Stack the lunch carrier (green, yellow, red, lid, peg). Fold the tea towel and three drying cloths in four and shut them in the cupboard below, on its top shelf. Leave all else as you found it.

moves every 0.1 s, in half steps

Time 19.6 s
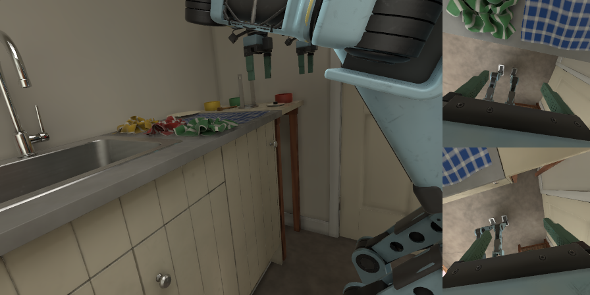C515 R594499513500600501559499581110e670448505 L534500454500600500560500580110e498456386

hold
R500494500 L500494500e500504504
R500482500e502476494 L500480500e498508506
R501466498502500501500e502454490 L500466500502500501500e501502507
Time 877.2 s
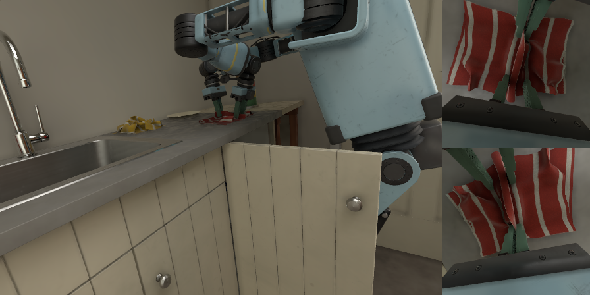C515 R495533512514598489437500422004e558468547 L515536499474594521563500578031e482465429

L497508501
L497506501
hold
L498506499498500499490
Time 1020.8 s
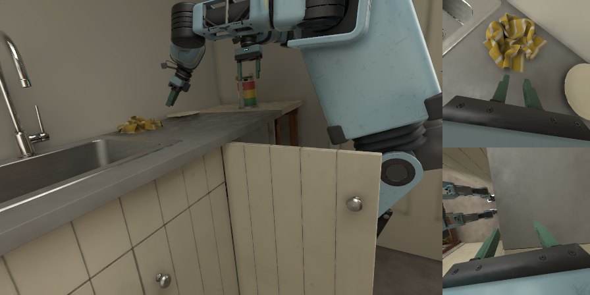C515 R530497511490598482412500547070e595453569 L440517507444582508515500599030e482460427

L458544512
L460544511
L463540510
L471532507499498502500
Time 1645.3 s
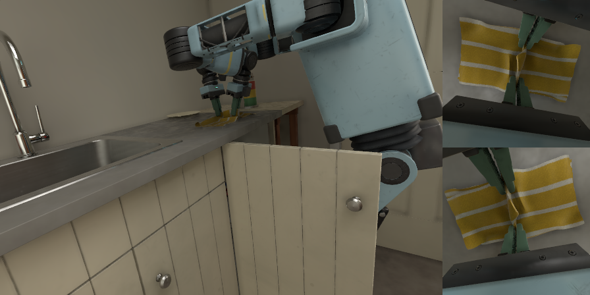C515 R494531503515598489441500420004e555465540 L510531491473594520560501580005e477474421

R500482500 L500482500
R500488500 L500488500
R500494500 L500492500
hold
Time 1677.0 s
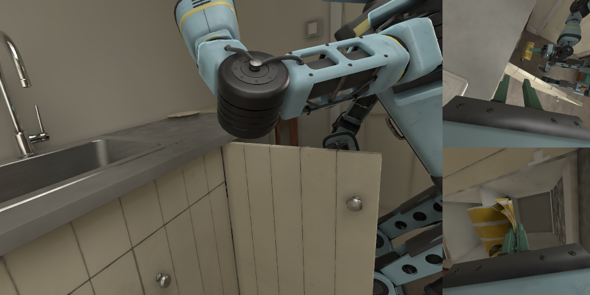C515 R544585459409527533475404509004e635566507 L504505416519588543593499462028e509506335

R499538502e530558480 L500538500e495546507
R499538502e534560476 L500536500e495548507
R498534499e536560472 L500534500e494548508
R498524499499500502500e535558469 L500526500502500501500e493542510
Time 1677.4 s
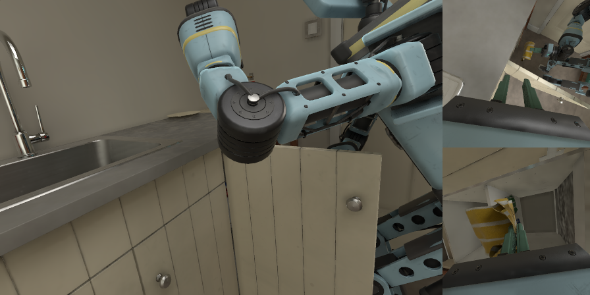C515 R544594459409527533475404509004e642579502 L504513416518589542593499462028e508516337

R500514500e536544467 L500514500e496528509
R500502500e526520474 Le497512507
hold
L500502500
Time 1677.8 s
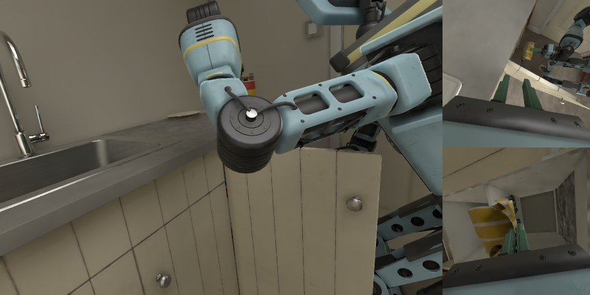C515 R544595460409526533476403509004e647585497 L504515416518588543593500462028e507520338

hold
hold
hold
hold
hold
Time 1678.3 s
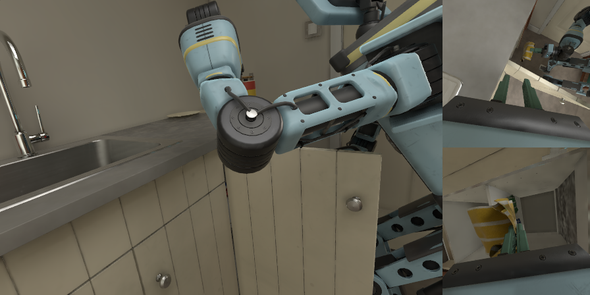C515 R544595459409526533476403509004e647585497 L504515416518588543593500462028e507520338

R496502500
R488502503
R473500506
R461500510
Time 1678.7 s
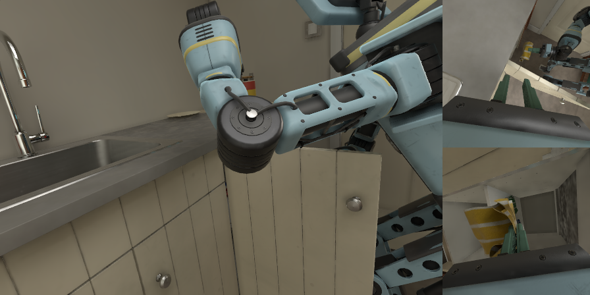C515 R540595460409526533476403509004e645585497 L505515416518588543593500462028e507520338

R451502512
R446502514
R444502513
R444500513
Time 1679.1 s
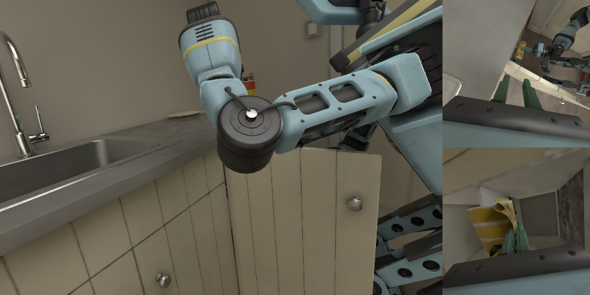C515 R528595463409526533476403509004e638584496 L504515416518588543593500462028e507520338

R444500513501500498500e455490498
R444502515e454488500
R443502517e458488497
R445502518500500500500e460488496
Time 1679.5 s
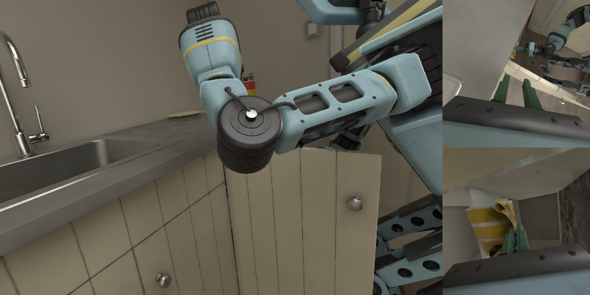C515 R515595467409526533475403509004e628582495 L504515416518588543593500462028e507520338

R445502522e461486499
R444504528e462484501
R445504533e464482504
R446504534e464482504
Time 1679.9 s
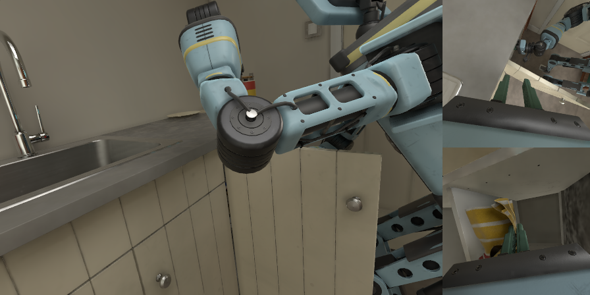C515 R503596473409526533476403509004e620578495 L504515416518588543593500462028e507520338

R446502536e462480501
R446502536e463480500
R451506533e464480498
R458510528e467482495
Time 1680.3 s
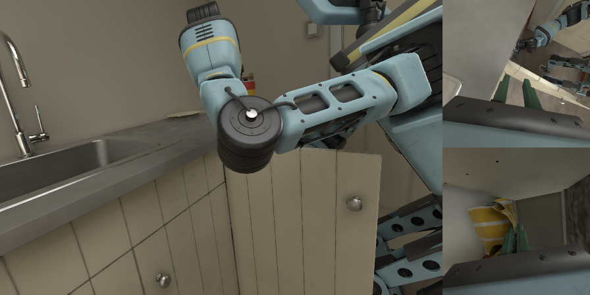C515 R492597480409526533476403509004e612574495 L504515416518588543593500462028e507520338

R471514518e477490492
R485520509e488496493
R494522504
R499524502
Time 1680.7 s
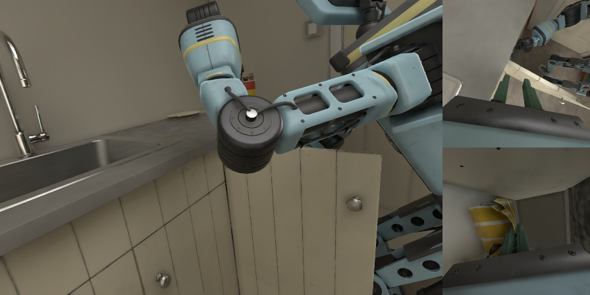C515 R488601482409526533476403509004e608573493 L504515416518588543593500462028e507520338

R503526499
R504526495
R508524492
R511524489
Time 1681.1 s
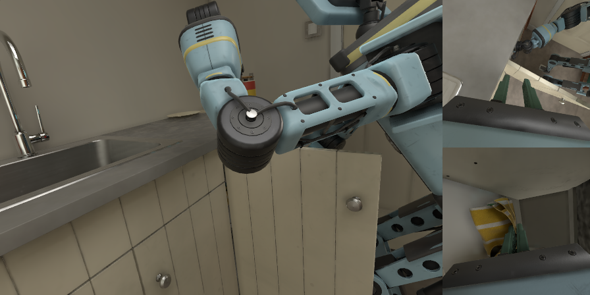C515 R490607481409526533476403509004e609574491 L504515416518588543593500462028e507520338

R515524489
R516522487
R516522487
R516524487
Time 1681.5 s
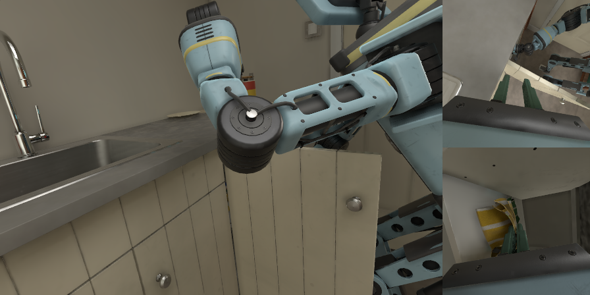C515 R493612478409526533476403509004e611576489 L504515416518588543593500462028e507520338

R516524487
R517522486
R517524486
R519524486
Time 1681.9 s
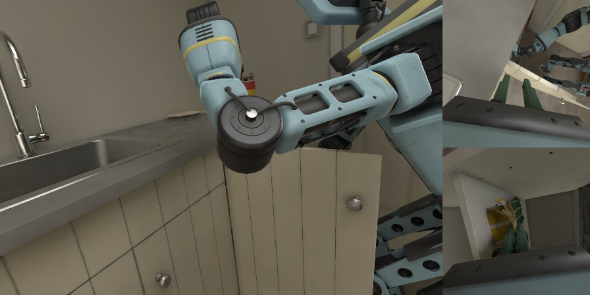C515 R497617476409526533476403509004e613578487 L504515416518588543593500462028e507520338

R519522486
R519524486
R514522487
R514518488
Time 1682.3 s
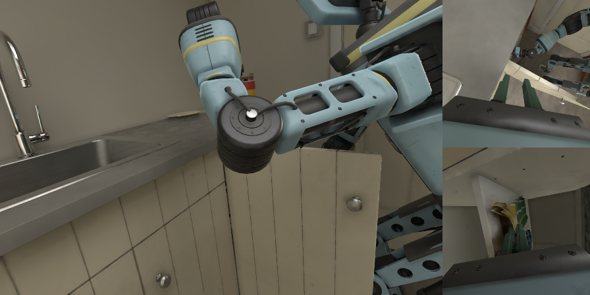C515 R500622473409526533476403509004e616579484 L504515416518588543593500462028e507520338

R510512491
R506508496
hold
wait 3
R500500500
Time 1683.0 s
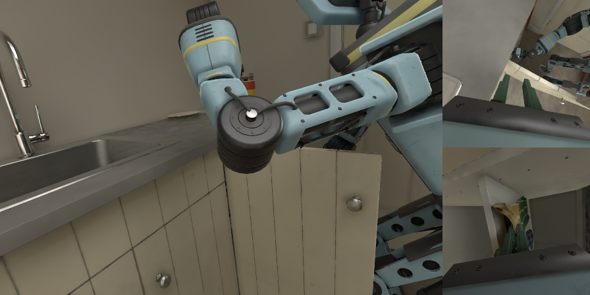C515 R502623472409526533476403509004e616580484 L504515416518588543593500462028e507520338

R503500499501500498500
R506502496499500497500
R507504494497500497500
R509506495498500495500
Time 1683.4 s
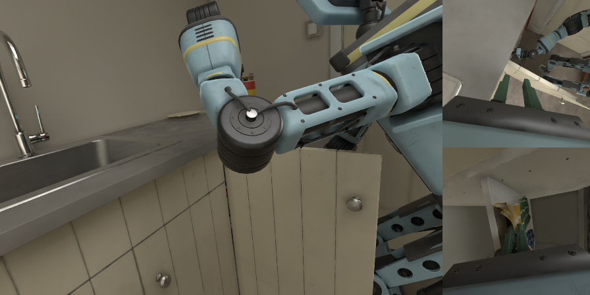C515 R503624471410528533474404510004e617580484 L504515416518588543593500462028e507520338

R509506493
R509506493498500495500
R509506493499500493500
R509506495499500493500
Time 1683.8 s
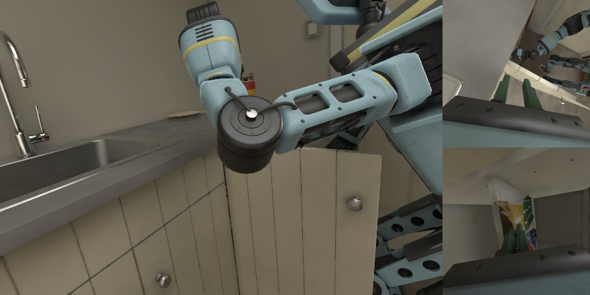C515 R505625470411532533469405510004e619581484 L504515416518588543593500462028e507520338

R509508495496500494500
R508510497497500492500
R504512500497500488500
R502514501495500487500
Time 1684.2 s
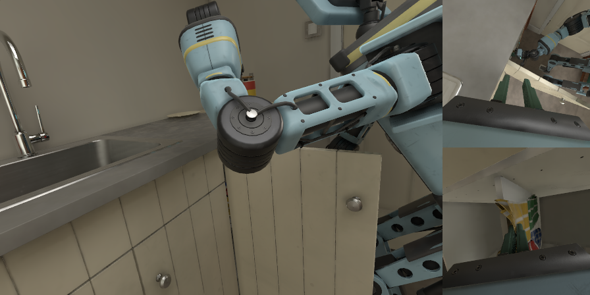C515 R506627469414540532463408513004e620581484 L504515416518588543593500462028e507520338

R501514503495500487500
R499512502497500488500
R500508500497500492500
R500506500498500495500
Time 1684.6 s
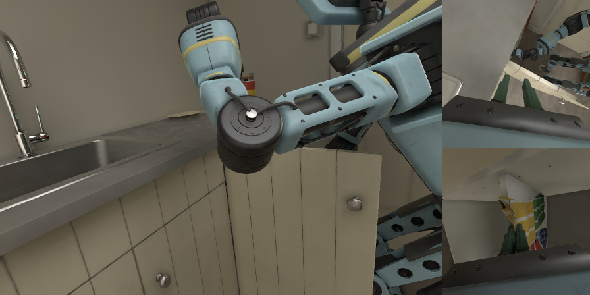C515 R506630469417546530456411516004e618581484 L504515416518588543593500462028e507520338

hold
hold
R500500500500500500510
R500504500500500500506
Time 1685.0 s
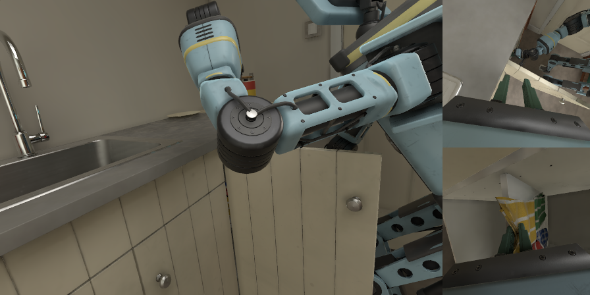C515 R506630469417547530456412516011e618581484 L504515416518588543593500462028e507520338

R500508500500500500509
R497510501e493498501
R497510501500500500516e491496501
R497510501
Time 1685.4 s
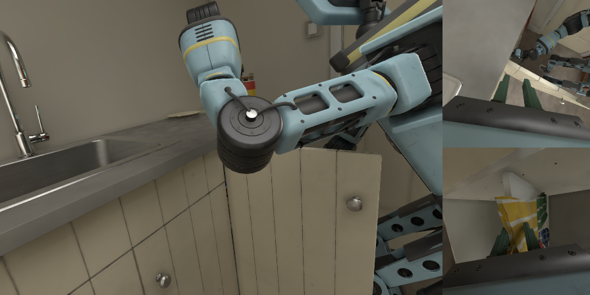C515 R506632470417547530456412516030e617580484 L504515416518588543593500462028e507520338

R497510501500500500509
R499510502
R498508499500500500509
R500510500
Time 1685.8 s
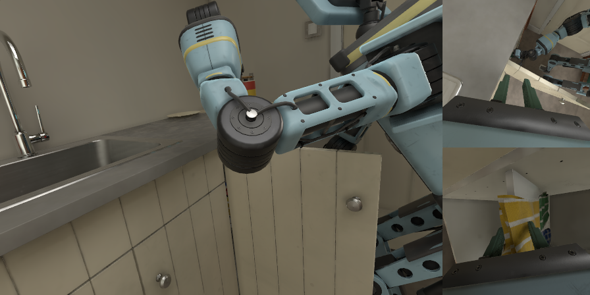C515 R505634470417547530456412516048e616580483 L504515416518588543593500462028e507520338

R499510502500500500509
R499510502
R499508502500500500509
R500508500
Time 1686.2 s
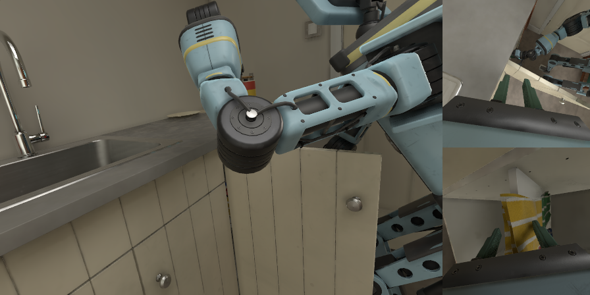C515 R505636470417547530456412516066e616580482 L504515416518588543593500462028e507520338

R500510500500500500509
R500510500
R498510499
R497508503
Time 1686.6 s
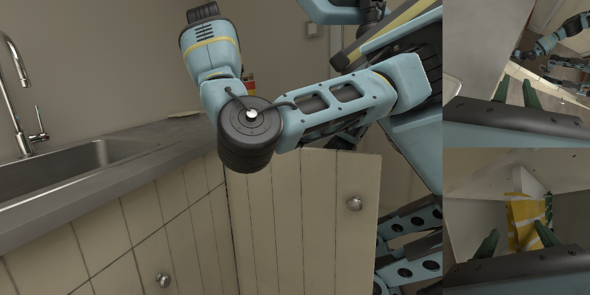C515 R505639470417547530456412516075e615580481 L504515416518588543593500462028e507520338

R494506504
R493506506
R491506505
R492506508
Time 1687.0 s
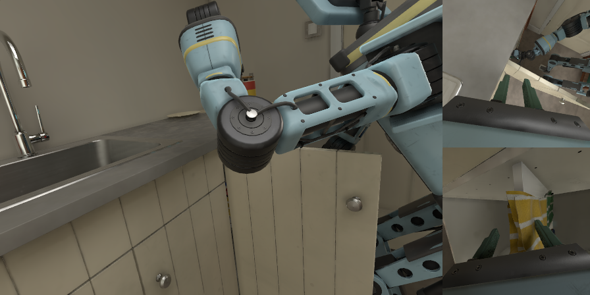C515 R504640471417547530456412516075e613579480 L504515416518588543593500462028e507520338

hold
hold
hold
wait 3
R500502500
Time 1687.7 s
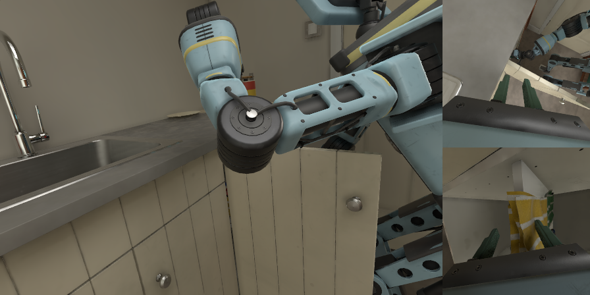C515 R503640472417547530456412516075e613579480 L504515416518588543593500462028e507520338

R498504499
R498504499
R500504500
R502506501
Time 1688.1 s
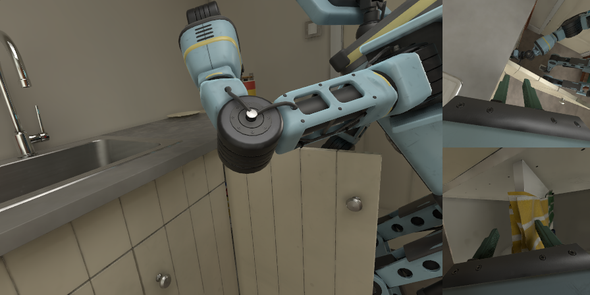C515 R503641472417547530456412516076e612579479 L505515416518588543593500462028e507520338

hold
R500506500
R499506502
R496506505
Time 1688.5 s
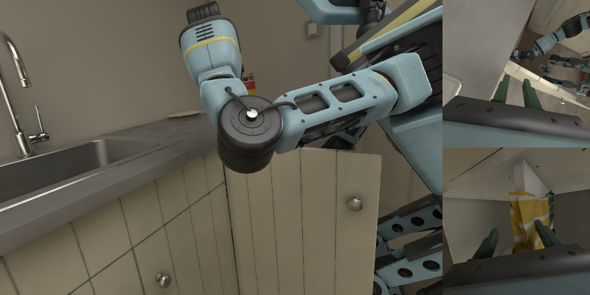C515 R503641472417546530457411515076e612578479 L505515416518588543593500462028e507520338

R492506509
R489506511
R489504511
R491504511
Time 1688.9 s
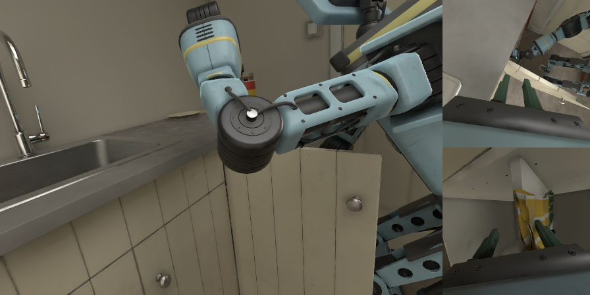C515 R501641473417546530457411515076e610577478 L505515416518588543593500462028e507520338

R490506513 L500500500
R489504511
R489504511
R491504511
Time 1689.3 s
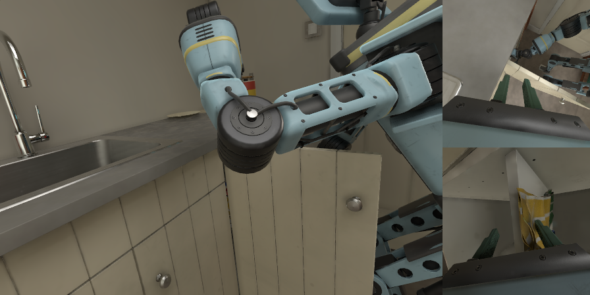C515 R499641475417546530457411515076e608576478 L505515416518588543593500462028e507520338

R490504513
R488504512
R489506511
R490504509
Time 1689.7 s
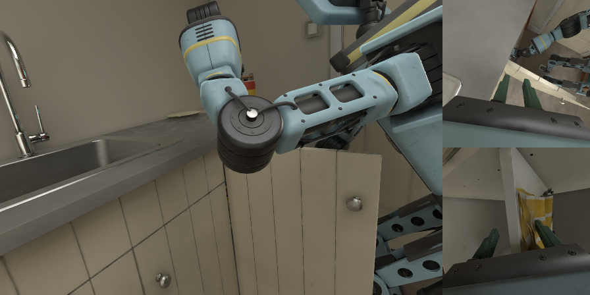C515 R496641477417546530457411515076e605574477 L505515416518588543593500462028e507520338

R492504509
R494504508
hold
hold
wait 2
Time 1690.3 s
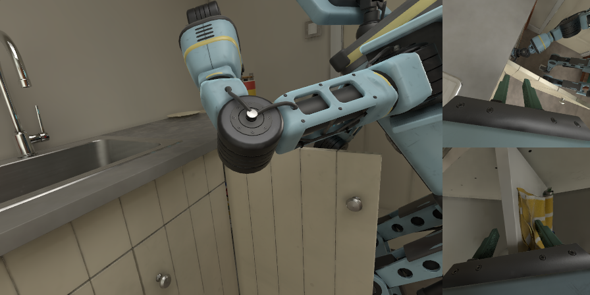C515 R495641478417546530456411515076e604573477 L505515416518588543593500462028e507520338

R500502500
R502502501499502497507
R502500501
R503498499499500497516
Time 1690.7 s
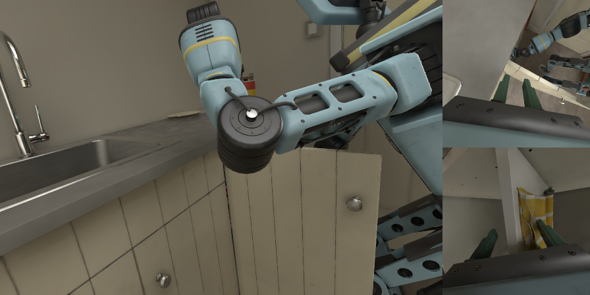C515 R496641478417547531456412516090e604574477 L505515416518588543593500462028e507520338

R503492497
R505490498500500500508
R505490498
R504490495500500500508
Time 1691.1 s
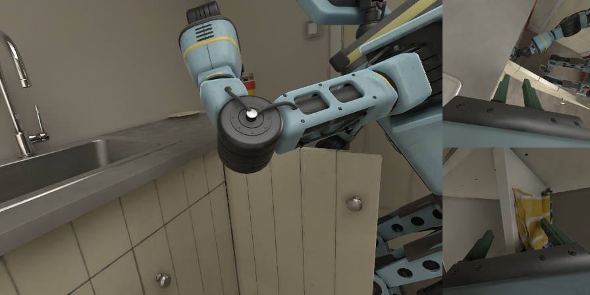C515 R497639477417547531455412516106e607575479 L505515416518588543593500462028e507520338

R507490494
R509490493
R515490489
R523490488
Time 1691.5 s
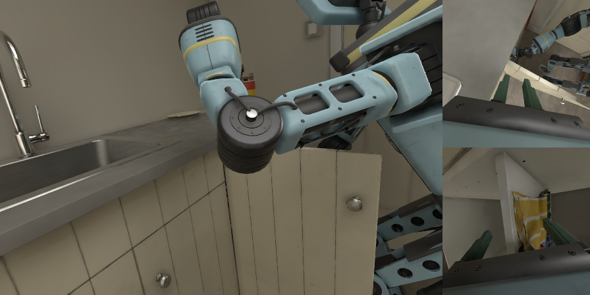C515 R500636475418548531455412516108e610577481 L505515416518588543593500462028e507520338

R528490486
R529490482
R529490482
R529490482498500499500
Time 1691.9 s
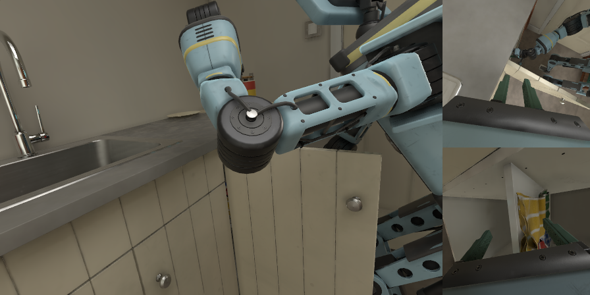C515 R506634472418548531455412516108e617580483 L505515416518588543593500462028e507520338

R529488484497502501500
R528488486495504502497
R525486493490510504500
R522484499482514506497
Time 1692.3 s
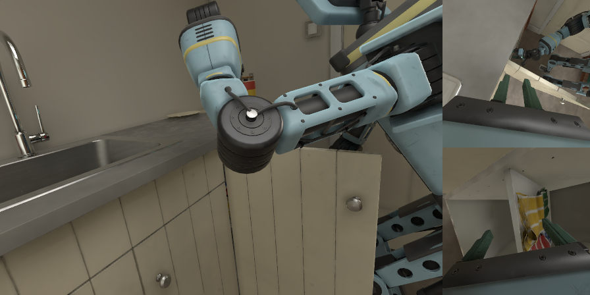C515 R512631469418548532458413524102e623583484 L505515416518588543593500462028e507520338

R521484502480516507500
R520484504478518506496
R519484506478520506500
R518482503477520508497e519506495
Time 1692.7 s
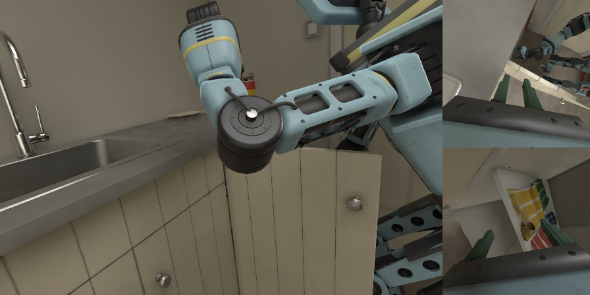C515 R517628470421550535467417544095e628585483 L505515416518588543593500462028e507520338

R518484503477520508500e519506495
R519482506475520507497
R520484504475520507500
R520484504477520508497
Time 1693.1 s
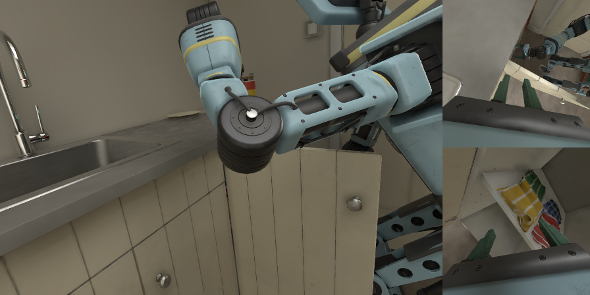C515 R521624471423552537479425563089e633587482 L505515416518588543593500462028e507520338

R520484504478520506500
R519482506478520506496
R518482503477520508500
R517484505477520508500
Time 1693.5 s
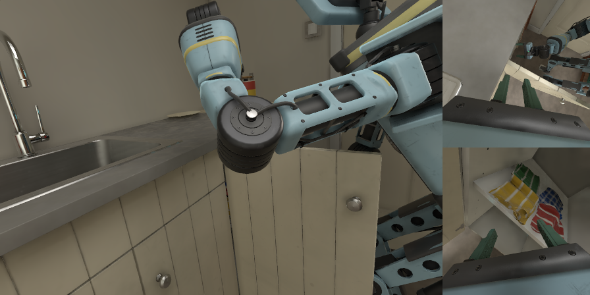C515 R525620472426555539493437577085e638588478 L505515416518588543593500462028e507520338

R514482508477520508500
R511482509475520507497
R511482511475520507500
R512484512478520506500
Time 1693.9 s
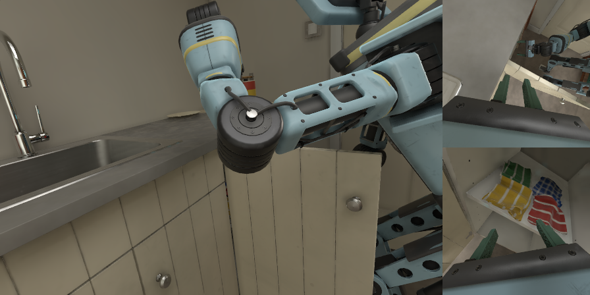C515 R528616475429558539509452587082e641589475 L505515416518588543593500462028e507520338

R510482513478520506500e508502492
R510484513477520508497
R510484513477520508500
R511482511475520507500
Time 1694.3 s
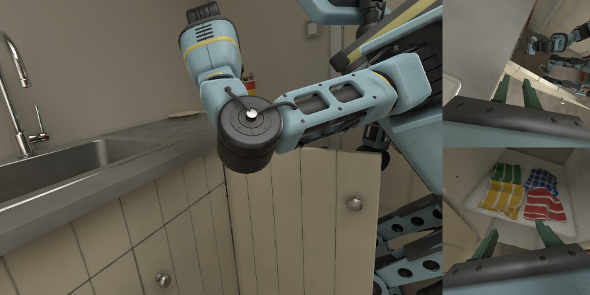C515 R530613477432562539524469592079e643589472 L505515416518588543593500462028e507520338

R510482513475520507500
R510482513478518506497
R510482513478518506500
R511484511477520508500
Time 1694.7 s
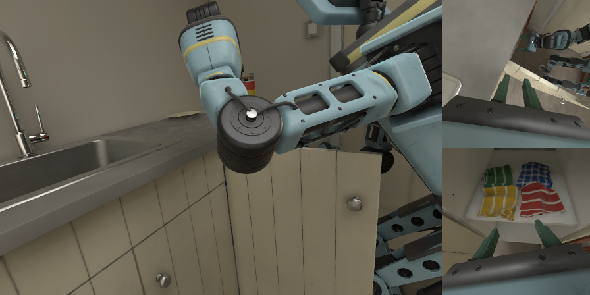C515 R533609480434565537539487591076e644590469 L505515416518588543593500462028e507520338

R511484511478520506500
R509486510482516506500
R504490506488510503500
R503494503493506501500
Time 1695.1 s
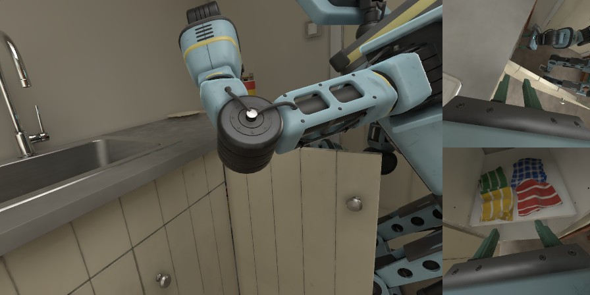C515 R534606482436568536548499588076e644590465 L505515416518588543593500462028e507520338

hold
hold
hold
R498502506500502500500
R495506513500506500491
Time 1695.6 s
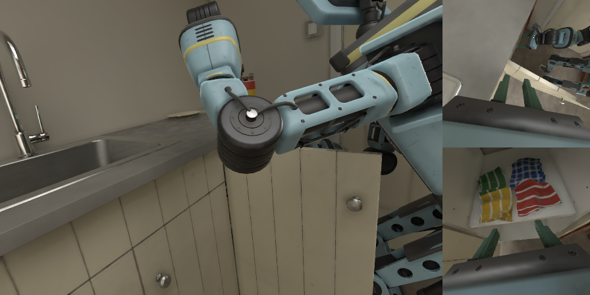C515 R534606483436568537550500587076e644590465 L505515416518588543593500462028e507520338

R488512528498514499500
R482516542499522497489
R478520552497526497500e456492501
R476522557497530497493e450490505
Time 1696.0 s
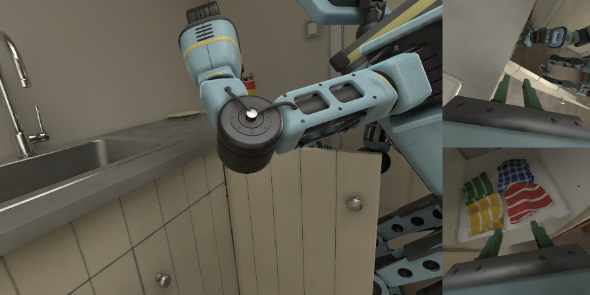C515 R531610491443569544562500579059e637588464 L505515416518588543593500462028e507520338

R475522559497530497500
R474522556497530497500
R472520555499528497500
R471518553499526497500
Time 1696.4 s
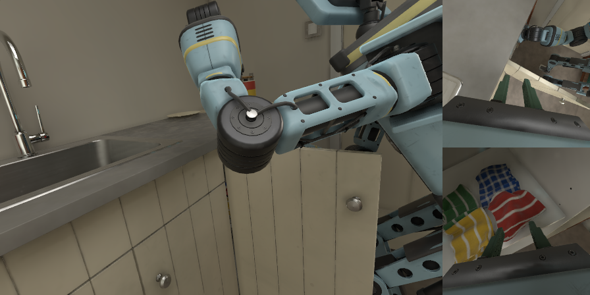C515 R524615505458572556579500561052e625585465 L505515416518588543593500462028e507520338

R470518550497526497500e442476534
R471518548496526498500e443474543
R473516547498524499500
R475514539498520499500
